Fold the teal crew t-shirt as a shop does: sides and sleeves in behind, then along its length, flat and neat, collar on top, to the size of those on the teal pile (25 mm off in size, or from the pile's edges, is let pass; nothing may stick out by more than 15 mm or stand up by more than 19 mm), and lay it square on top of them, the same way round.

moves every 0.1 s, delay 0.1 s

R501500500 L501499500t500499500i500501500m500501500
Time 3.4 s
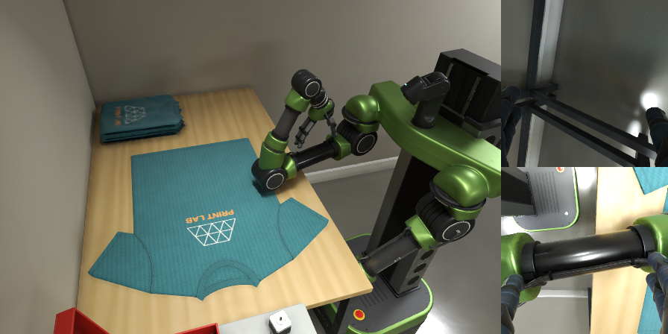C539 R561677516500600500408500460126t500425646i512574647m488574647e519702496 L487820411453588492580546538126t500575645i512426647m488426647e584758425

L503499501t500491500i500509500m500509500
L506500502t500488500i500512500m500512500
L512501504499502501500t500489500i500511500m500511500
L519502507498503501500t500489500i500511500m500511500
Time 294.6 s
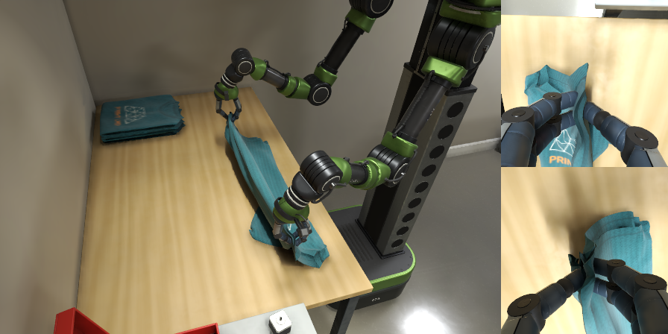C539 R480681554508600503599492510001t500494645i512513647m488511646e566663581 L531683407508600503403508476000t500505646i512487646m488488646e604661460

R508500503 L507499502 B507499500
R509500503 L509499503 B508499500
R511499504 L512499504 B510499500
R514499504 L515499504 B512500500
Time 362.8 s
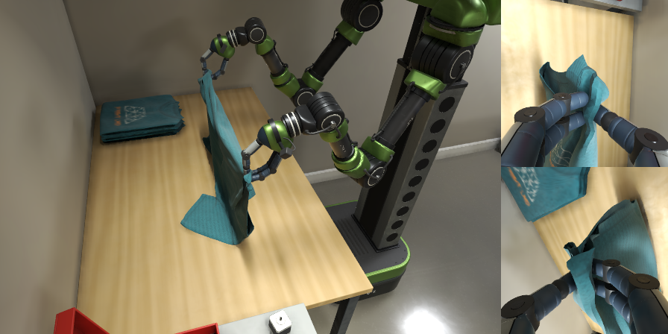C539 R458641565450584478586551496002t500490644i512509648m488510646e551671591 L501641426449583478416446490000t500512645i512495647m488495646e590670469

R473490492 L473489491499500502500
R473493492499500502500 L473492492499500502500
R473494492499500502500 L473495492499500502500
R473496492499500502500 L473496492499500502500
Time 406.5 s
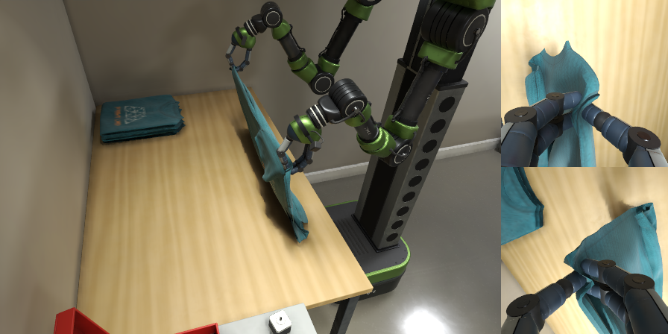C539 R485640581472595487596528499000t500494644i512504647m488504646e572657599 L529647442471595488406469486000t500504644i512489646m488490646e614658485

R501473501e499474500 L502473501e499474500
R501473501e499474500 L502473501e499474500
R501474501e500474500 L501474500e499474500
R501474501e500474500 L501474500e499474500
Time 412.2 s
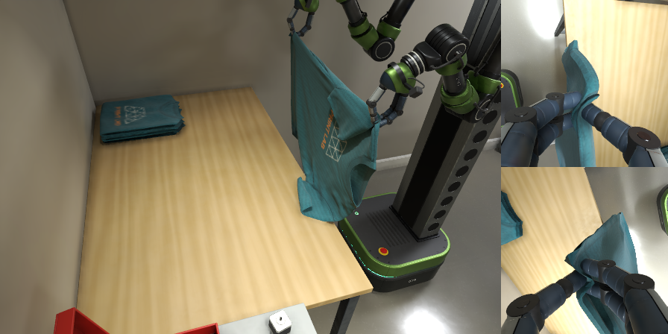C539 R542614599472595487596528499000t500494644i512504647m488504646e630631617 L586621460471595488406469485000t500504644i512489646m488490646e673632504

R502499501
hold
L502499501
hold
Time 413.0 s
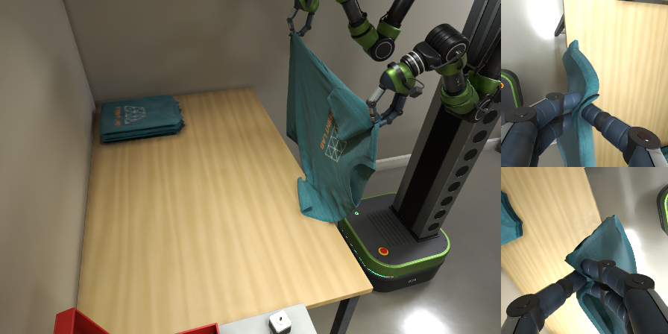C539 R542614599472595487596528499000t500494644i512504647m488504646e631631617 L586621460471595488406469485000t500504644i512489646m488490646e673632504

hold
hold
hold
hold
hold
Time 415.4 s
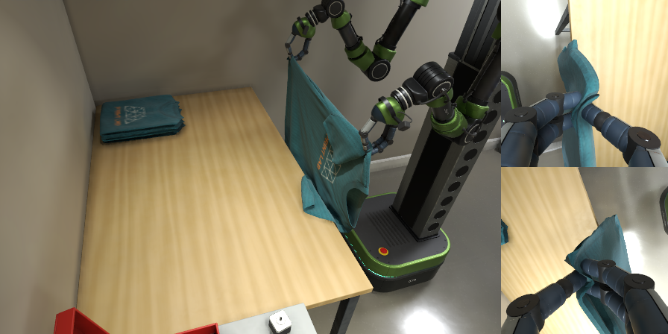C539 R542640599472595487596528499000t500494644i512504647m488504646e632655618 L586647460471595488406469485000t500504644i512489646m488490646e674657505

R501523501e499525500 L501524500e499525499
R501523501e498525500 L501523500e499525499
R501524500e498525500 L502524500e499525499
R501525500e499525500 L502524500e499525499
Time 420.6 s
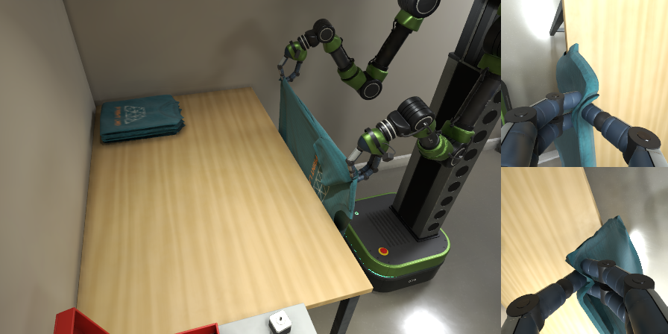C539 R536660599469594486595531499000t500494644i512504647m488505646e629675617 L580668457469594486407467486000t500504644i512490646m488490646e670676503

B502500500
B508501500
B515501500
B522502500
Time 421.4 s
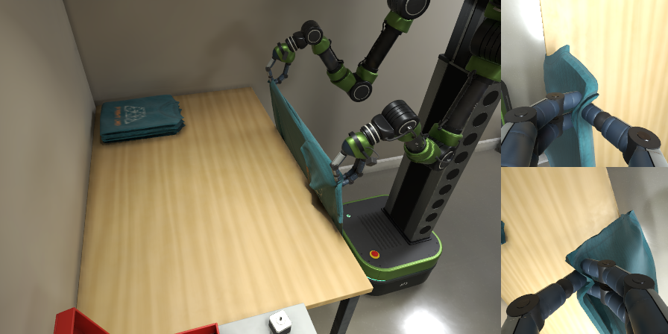C539 R521660592469594486595531499000t500494644i512504647m488505646e617675612 L566668451469594487407467486000t500504644i512490646m488490646e658676498

B550505500
B554505500
B557505500
B558505500
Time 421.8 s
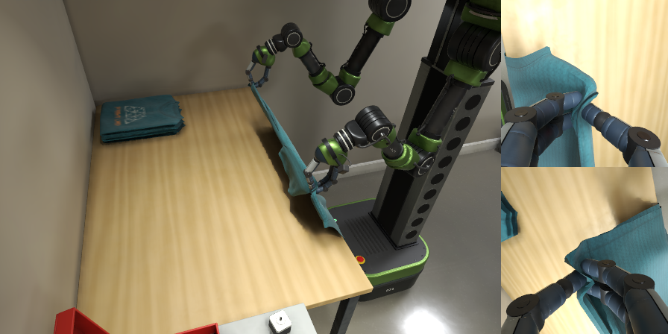C539 R498660582469594486595531499000t500494644i512504647m488505646e591675601 L543668441469594486407467486000t500504644i512490646m488490646e632676487

R501500501 B559505500
B559505501
B559505501
B557505500
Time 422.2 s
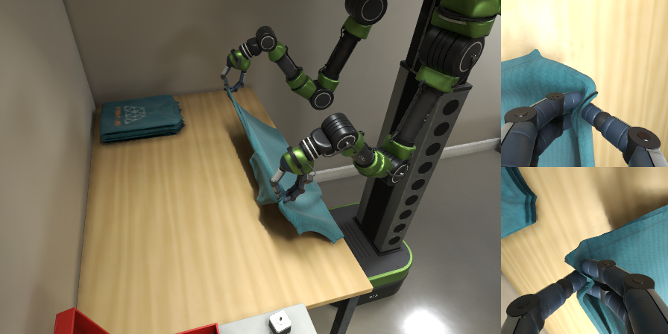C539 R477660573469594486595531499000t500494644i512504647m488505646e573675594 L522668432469594486407467486000t500504644i512490646m488490646e614676479

B554505500
B549505500
B545504500
B540503500
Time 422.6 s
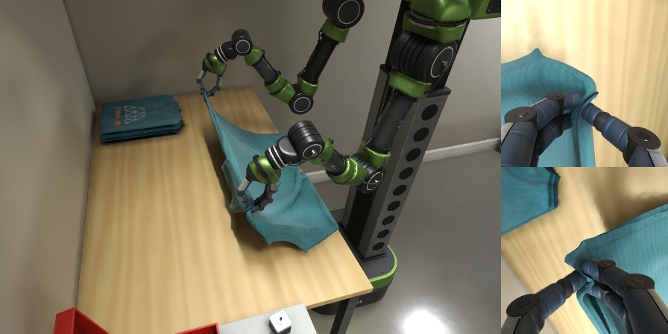C539 R455661564469594486595531499000t500494644i512504647m488505646e551675585 L500668423469594486407467486000t500504644i512490646m488490646e593676470

B535503501
B529503501
B522502500
B515501500
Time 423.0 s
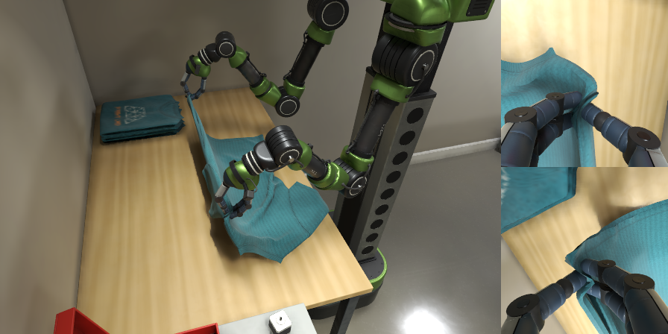C539 R441661558469594486595531499000t500494644i512504647m488505646e535675578 L486668416469594486407467485000t500504644i512490646m488490646e576676463

B507501500
hold
hold
hold
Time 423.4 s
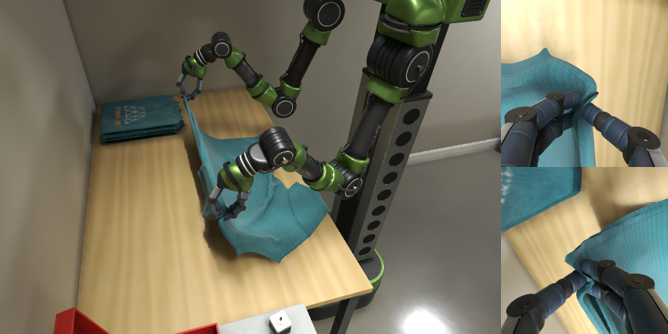C539 R440660558469594486595531499000t500494644i512504647m488505646e533675577 L486667416469594486407467486000t500504644i512490646m488490646e575677463

hold
hold
hold
hold
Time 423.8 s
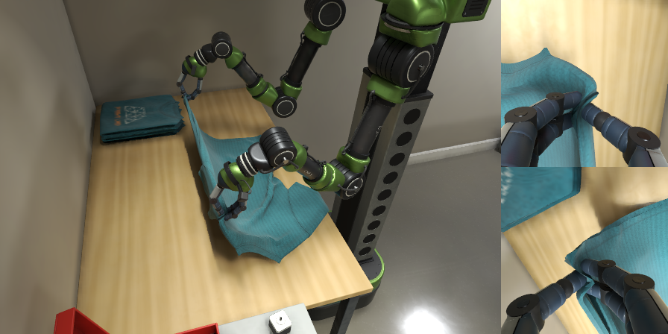C539 R440660558469594486595531499000t500494644i512504647m488505646e533675577 L485668416469594486407467485000t500504644i512490646m488490646e575676462

hold
hold
L501499500
hold
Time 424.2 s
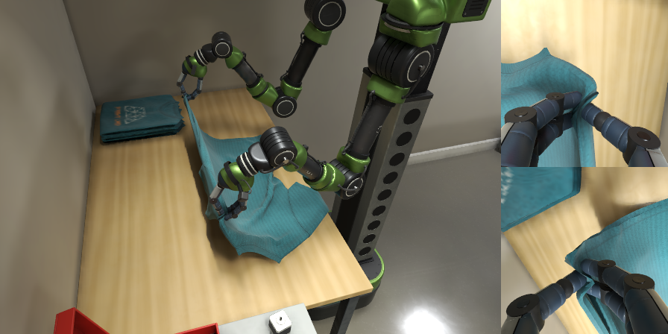C539 R440660558469594486595531499000t500494644i512504647m488505646e533675577 L485668416469594486407467485000t500504644i512490646m488490646e575676462

hold
hold
hold
hold
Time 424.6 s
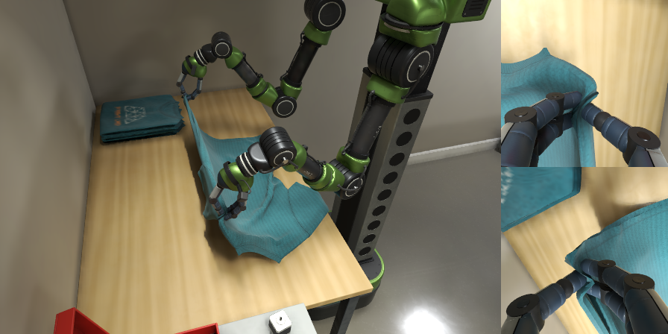C539 R440660558469594486595531499000t500494644i512504647m488505646e533675577 L485668416469594486407467485000t500504644i512490646m488490646e575676462

hold
hold
hold
hold
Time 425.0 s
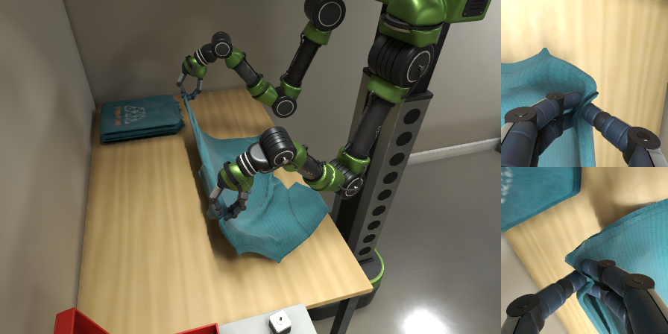C539 R440660558469594486595531499000t500494644i512504647m488505646e533675577 L485668416469594486407467485000t500504644i512490646m488490646e575676462

hold
hold
hold
hold
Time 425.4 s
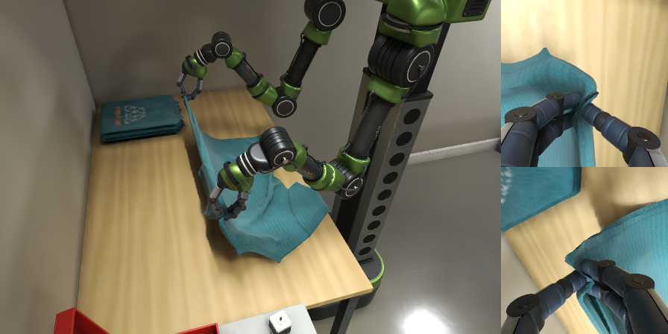C539 R440660558469594486595531499000t500494644i512504647m488505646e533675577 L485668416469594486407467485000t500504644i512490646m488490646e575676462

hold
R500499500 L500499500
R498499500 L498499499
R495499499500500501500 L495500498499500501500
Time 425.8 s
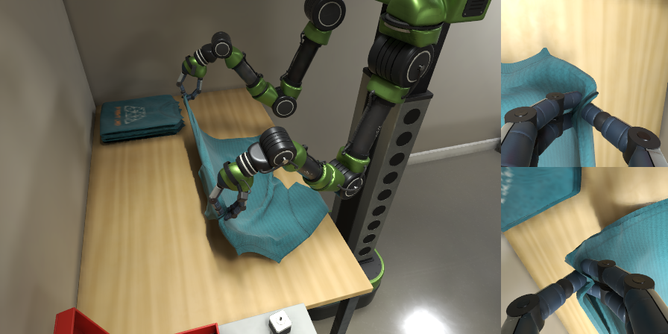C539 R440660557469594486595531499000t500494644i512504647m488505646e533675577 L485668416469594486407467485000t500504644i512490646m488490646e574676462

R492499498499500502500 L492500497499500502500
R488499497 L488499496499500503500
R485498496499500503500 L485499495499500504500
R483499495499501503500 L482499495498500504500
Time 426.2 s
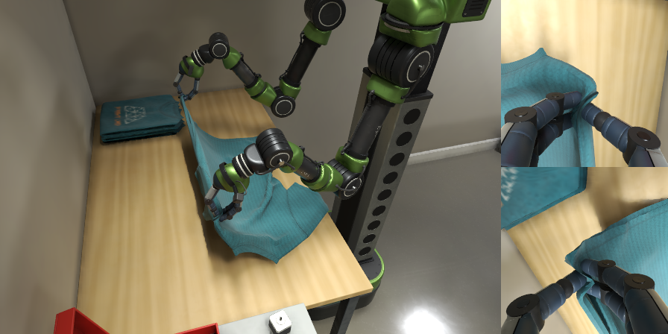C539 R436660556467593485594533499000t500494644i512504647m488505646e531674576 L481668414466593485408464486000t500504644i512490646m488490646e573676462

R481498494499501504500 L481500494498501504500
R481499494498501504500 L481500494498501504500
R481499495498500504500 L481500494498500505500
R482499495499500504500 L482500495497500505500
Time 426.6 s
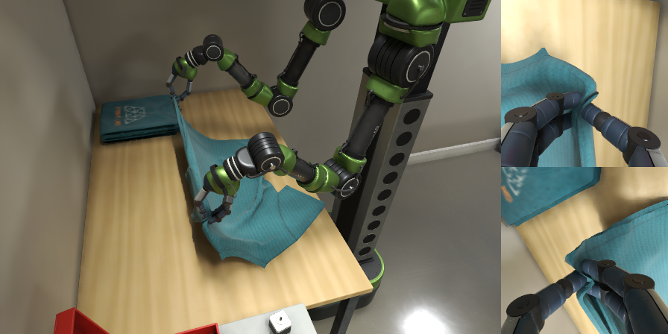C539 R429660554464592484593536498000t500494644i512504647m488505646e529674576 L474668413462591484409460487000t500504644i512490646m488490646e571675461

R483499495499500504500 L483500495497500505500
R483499494 L483501495498500505500
R484501494498500503500 L483502495498500505500
R484503494498500503500 L484504495498500505500
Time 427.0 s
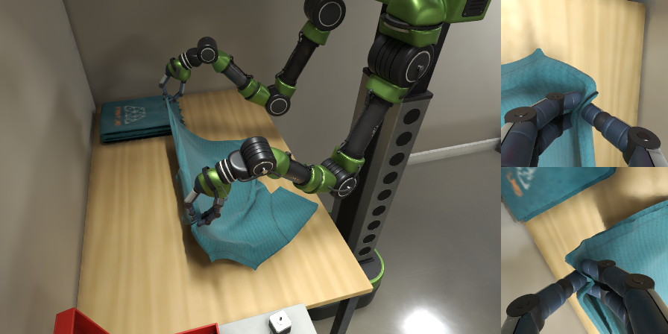C539 R423660552460590483592540497000t500494644i512504647m488505646e526672575 L468668411457589482412455488000t500504644i512490646m488490646e569674460

R485506495498501503500 L484507496498500505500
R486509495499501503500 L485511497498500505500
R486513495499500503500 L486514497497500505500
R487515495499500503500 L487516497497500505500
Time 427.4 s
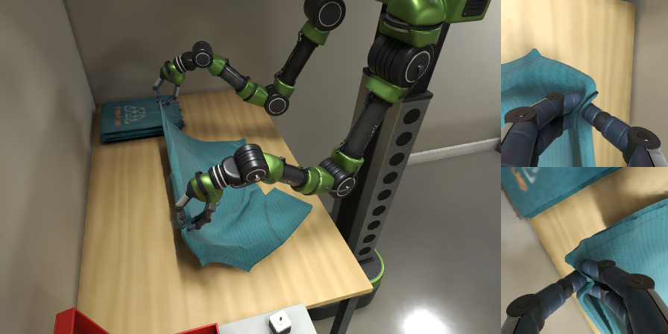C539 R416664549457588482590543496000t500494644i512504647m488505646e525672574 L461672409452585479414449489000t500504644i512490646m488490646e569674461

R489515495499500503500 L488515497498500504500
R492513496499500503500 L491513498499500504500
R494511497 L493511498499500503500
R496507498 L496508499
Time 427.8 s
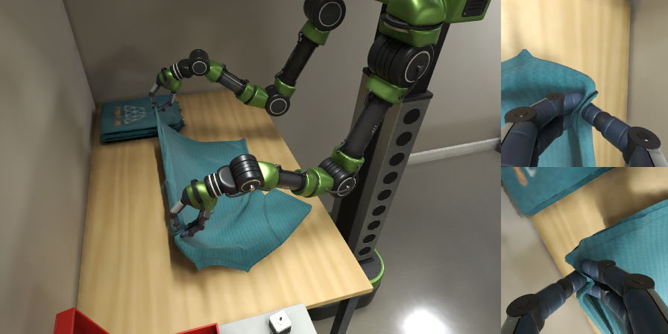C539 R413669548455587481589545496000t500494644i512504647m488504646e526672574 L457677408449583478417446490000t500504644i512490646m488490646e569675461

R497504499 L497505500499500502500
hold
L500501500
hold
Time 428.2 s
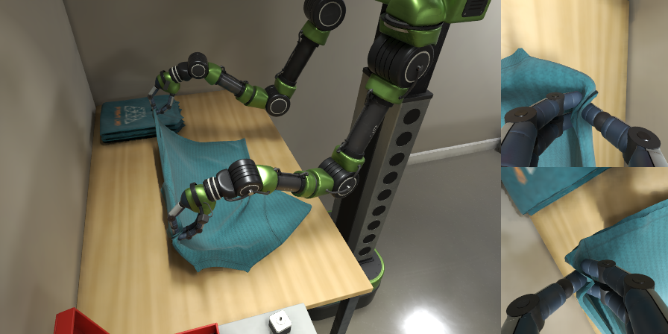C539 R412670547454587481589546496000t500494644i512504647m488504646e526672574 L456679408447582477418444490000t500504644i512490646m488490646e570675462

hold
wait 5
R500500500 L502500500
R500501500499500501500 L502502501
R498503499 L502505501499500502500
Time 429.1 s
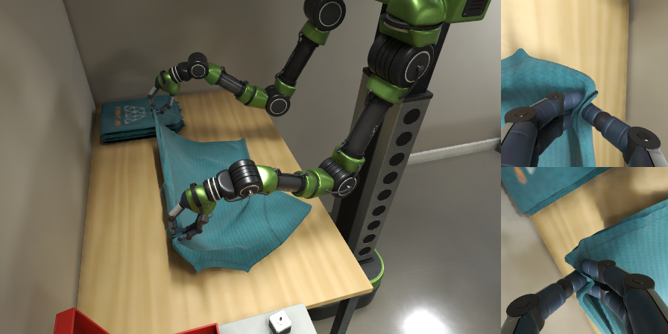C539 R411670547454587480589546496000t500494644i512504647m488504646e526672574 L456679408447582477418444490000t500504644i512490646m488490646e570675462

R497505499 L503508501498500503500
R496507498500500501500 L503511502498501504500
R495508498 L503514502498501504500
R494509498499500502500 L504516502498500505500
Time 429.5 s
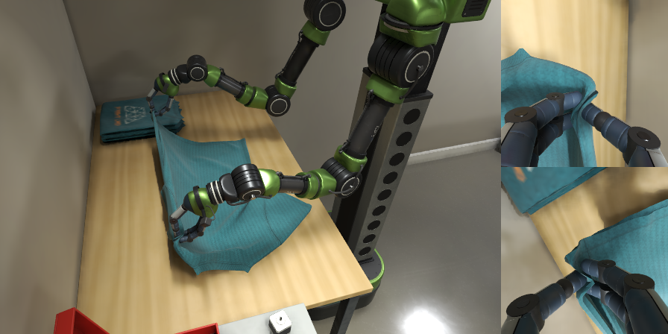C539 R410673546453586480588547496000t500494644i512504647m488504646e526672574 L456683408444579476420441492000t500504644i512490646m488490646e573676464

R494510498 L504516502498500505500
R494510497 L504516502498500505500
R494510497499500501500 L504515502498500505500
R495508497 L504514502498500505500
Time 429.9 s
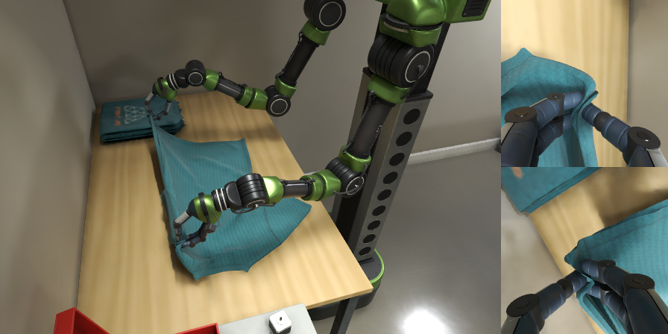C539 R408676545452585479588548495000t500494644i512504647m488504646e526672574 L457688409440576474423437493000t500504644i512490646m488490646e577677466

R496507498499500502500 L504512502498500504500
R497504499 L503508501
R498503500 L502505501499500502500
L501502500
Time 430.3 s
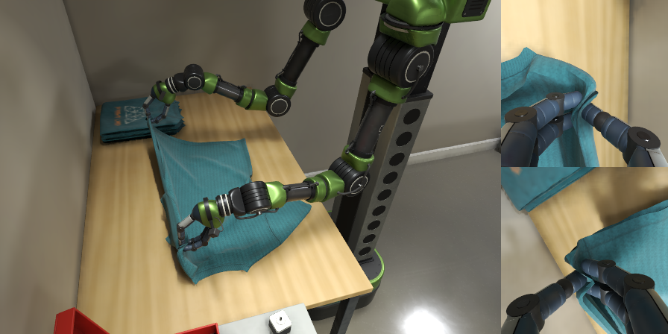C539 R406679544451584478587549495000t500494644i512504647m488504646e527672574 L458692409437572473426433495000t500504644i512490646m488490646e581678468

hold
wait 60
L500500500
R500500500 L499501500
R498501499 L497503500500500499500
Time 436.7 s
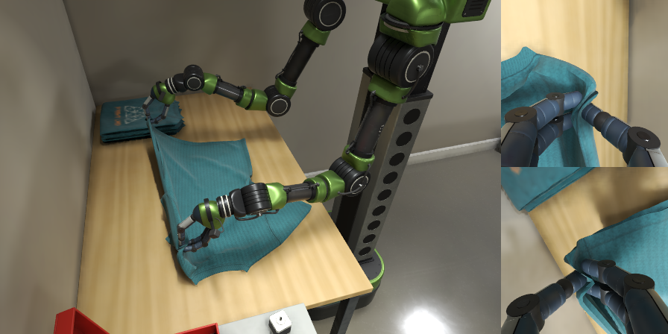C539 R405679544451584478587549495000t500494644i512504647m488504646e527672574 L458693409436572473426433495000t500504644i512490646m488490646e581679468

R496502499501500499500 L496506499
R494503498 L494509499501500498500
R493504498501500499500 L492511498501500498500
R493507498 L491511498501500498500
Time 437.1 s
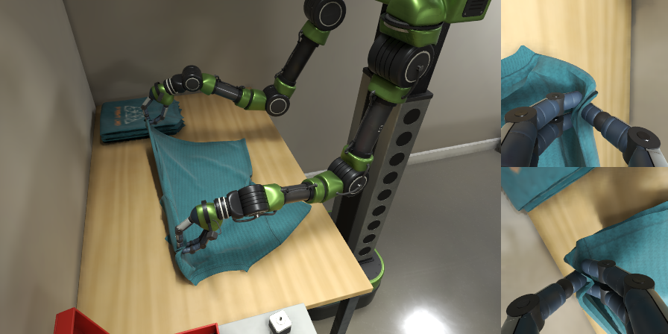C539 R404680544452585479587548495000t500494644i512504647m488504646e524671573 L456696409437573473425434494000t500504644i512490646m488490646e578678467

R494508498501501499500 L491512498501500498500
R496509498501501498500 L491512499501500497500
R497508499 L492511500501500497500
R499510500 L493509500501500497500
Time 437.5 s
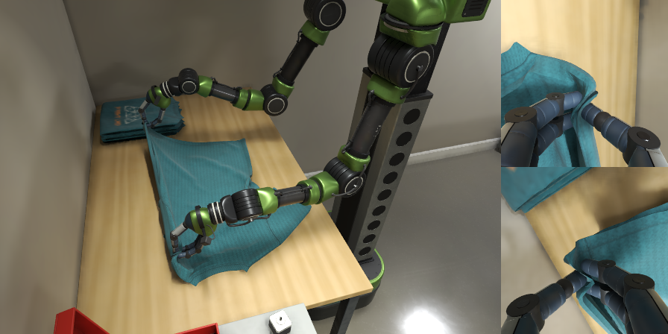C539 R401683543453586480588547495000t500494644i512504647m488504646e523670573 L452700408440576474423437493000t500504644i512490646m488490646e575677465

R501511500 L494508500502500497500
R503512501 L494507500502500496500
R505513501 L494507500502500496500
R506513501 L495506500502500496500
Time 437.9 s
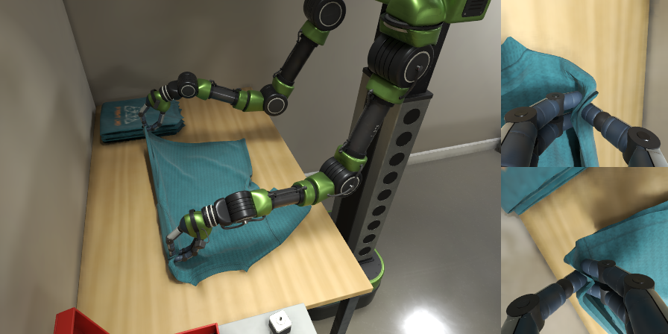C539 R401687543454586481588546495000t500494644i512504647m488504645e524671573 L450703408443578475421439492000t500504644i512490646m488490646e572676464

R507514502 L497506500501499496500
R508513502 L498504501501500496500
R509513503 L499504502501500497500
R510511503 L501503502501500498500
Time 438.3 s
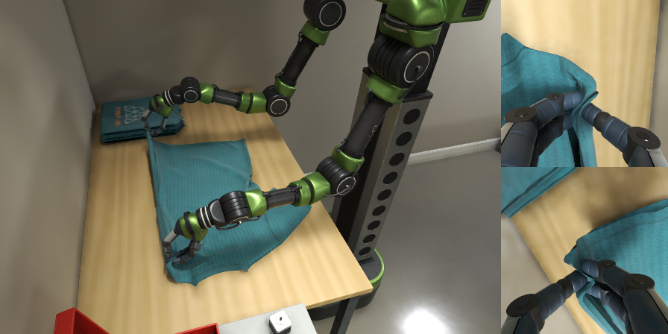C539 R403692543454586481589546495000t500494644i512504647m488504645e527672574 L448706408447581477418444491000t500504644i512490646m488490646e569675463

R512511503 L501503502501500498500
R514511504 L502502503501500498500
R515511504 L502502503501500498500
R515512505 L503502502501500498500
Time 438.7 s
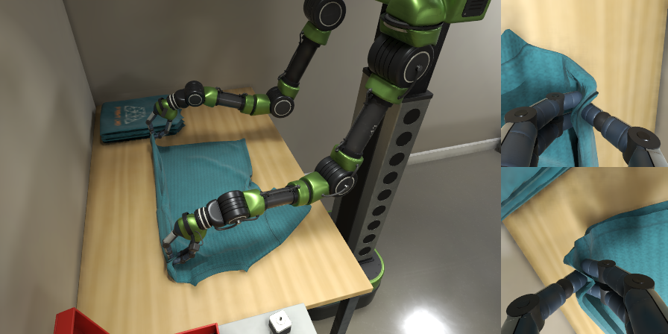C539 R408697544454586481588546495000t500494644i512504647m488504645e532675575 L448707409449583478416446490000t500503644i512490646m488490646e568675463

R515511505 L503502502501500498500
R514511504 L502502502
R514511504 L502502502500500499500
R514512504 L502502502500500499500
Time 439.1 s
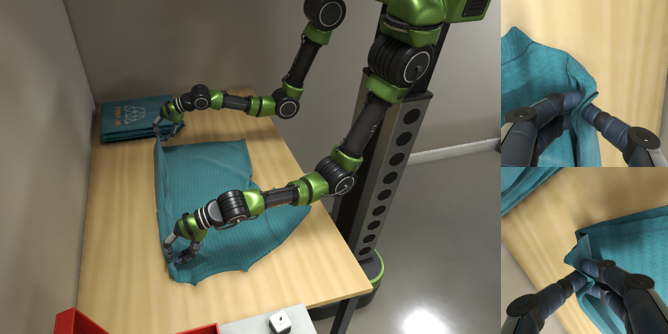C539 R412701546453586481588547495000t500494644i512504647m488504645e536676576 L449708409451585479415448489000t500503644i512490646m488490646e568675463

R514511504 L503502502501500498500
R514511504 L503502502
R513511504 L503502501
R513511504 L503502501500500499500
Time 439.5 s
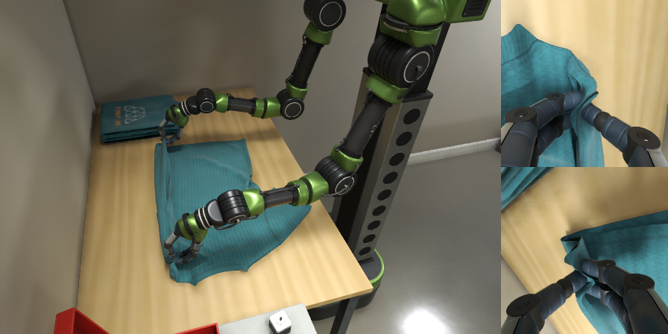C539 R417705547454586481588546495000t500494644i512504647m488504645e543678578 L450709410453586480414450489000t500503644i512490646m488490646e568675463

R512510504 L503501501
R511508503 L502501502500500499500
R508506503 L502500502501500499500
R506504502 L502500501
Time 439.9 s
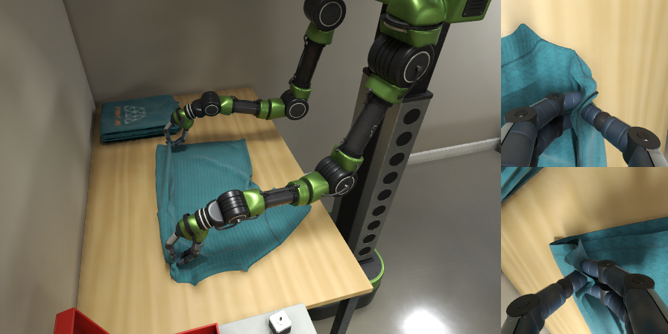C539 R421709548454586481588546495000t500494644i512504647m488504645e546679579 L450710410454586480414451489000t500503644i512490646m488490646e569675463

hold
R503501501
hold
hold
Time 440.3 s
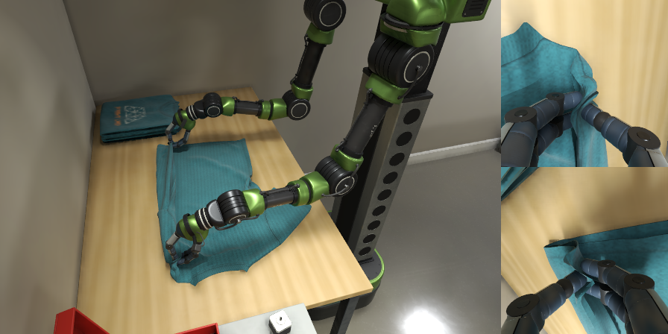C539 R422710549454586481588546495000t500494644i512504647m488504645e547679579 L450710410454587480413452488000t500503644i512490646m488490646e569675463

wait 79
L500498500
L500496500
L499493500
L498490499499500501500
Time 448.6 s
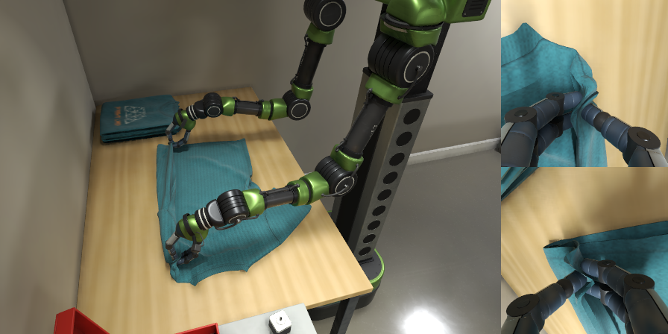C539 R422710549454586481588546495000t500494644i512504647m488504645e547679579 L450710410454587480413452488000t500503644i512490646m488490646e568675463

L496486499
L495483499499500502500
L495480499
L497478499499501502500
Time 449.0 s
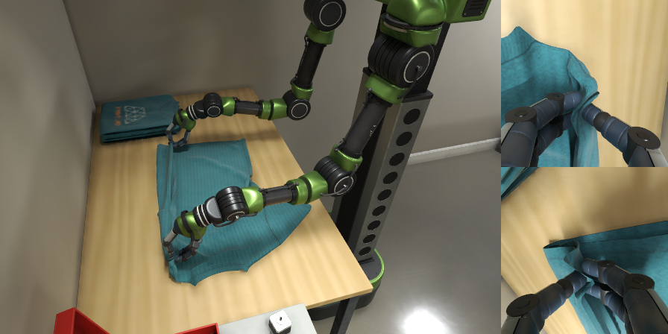C539 R422710549454586481588546495000t500494644i512504647m488504645e547679579 L449706410453586479414450489000t500503644i512490646m488490646e567674462

L498477499499501502500
L500476500499500503500
L501477502499500503500
L502476503498500504500
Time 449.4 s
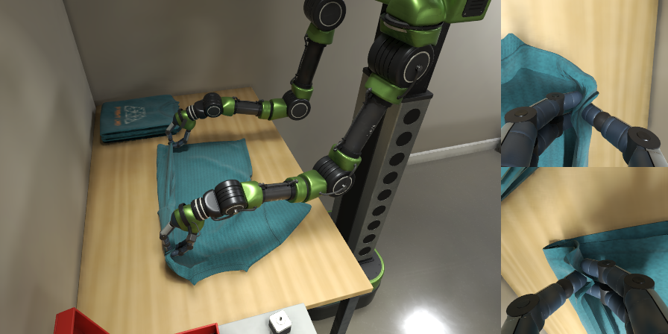C539 R422710549454586481588546495000t500494644i512504647m488504645e547679579 L448698409451585479415448490000t500503644i512490646m488490646e566674462

L503477504498500504500
L503476504498500504500
L502476504498500504500
L502476504
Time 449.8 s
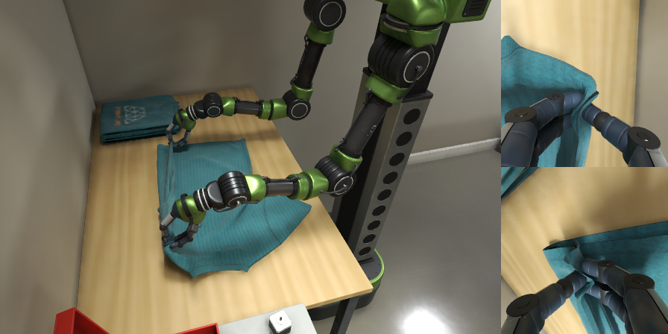C539 R422710549454586481588546495000t500494644i512504647m488504645e548679579 L448690411447582477418444491000t500503644i512490646m488490646e568674463

L501477504499500504500
L501477503498500504500
L500478502498500505500
L499479502498500505500
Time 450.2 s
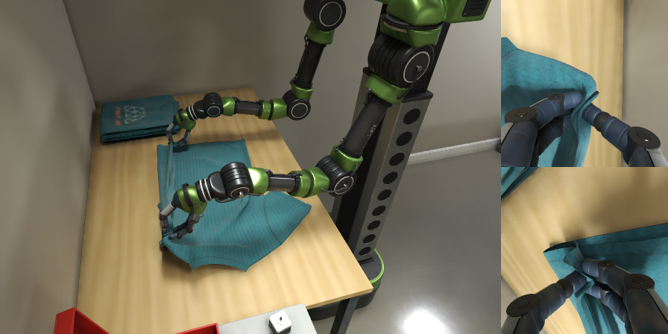C539 R422710549454586481588546495000t500494644i512504647m488504645e547679579 L448682412443579476420440492000t500503644i512490646m488490646e568675463

L498482502498500504500
L498486502498500503500
L498490501499500503500
L499493501
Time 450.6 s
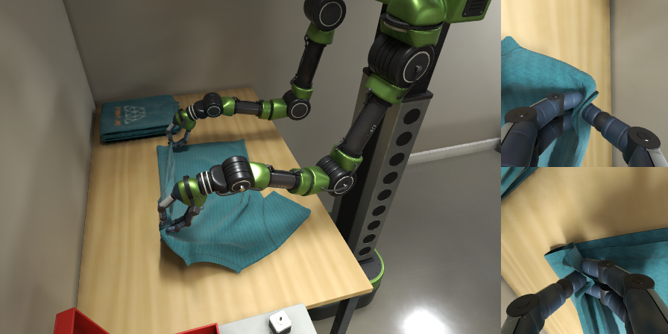C539 R422710549454586481588546495000t500494644i512504647m488504645e547679579 L447676412440575474423436494000t500503644i512490646m488490646e568675463

hold
hold
hold
hold
hold
L501499500
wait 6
L501500500
L502502500
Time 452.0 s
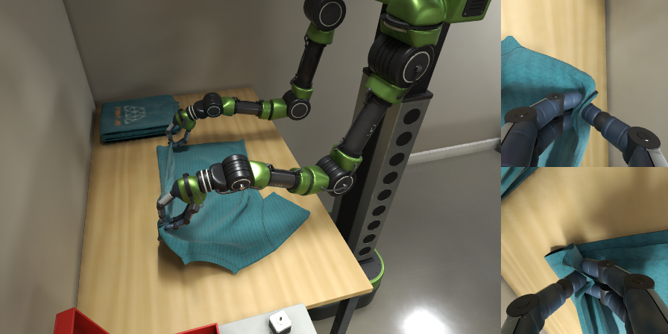C539 R422710549454586481588546495000t500494644i512504647m488504645e547679579 L447674412439574473424435494000t500503644i512490646m488490646e568674463

L503506500
L504510499
L506514499
L508517499
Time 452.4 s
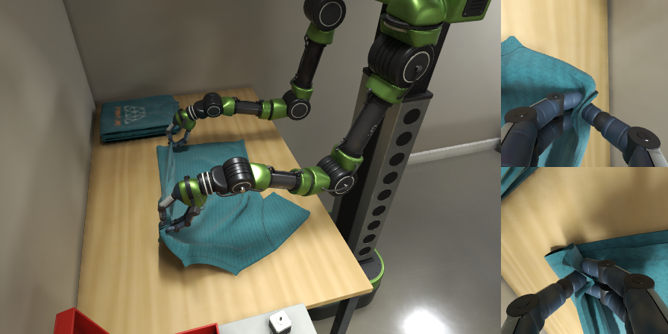C539 R422710549454586481588546495000t500494644i512504647m488504645e547679579 L447677412439574473424435494000t500503644i512490646m488490646e569675464

L510519500500500499500
L512519500
L514519501501500498500
L516519502502500497500
